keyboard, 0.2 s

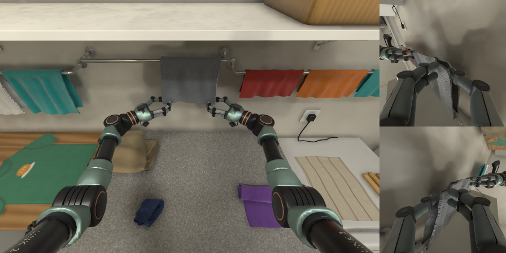R 99 440 628, -80 -7 60, -60 18 -78, 18, tips 0 -17 146, 12 18 146, -12 16 146. L -106 440 630, 79 -7 60, -61 -18 78, 17, tips 0 17 145, 12 -16 147, -12 -17 147. Base. Head 0 43. Camera 883, 0 68 73, 100 0 0

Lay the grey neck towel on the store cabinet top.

R> d2 r2 s1 x9 thumb 0 3 0 index 0 -2 0 middle 0 -3 0 L> a2 r1 x9 thumb 0 -3 0 index 0 3 0 middle 0 3 0
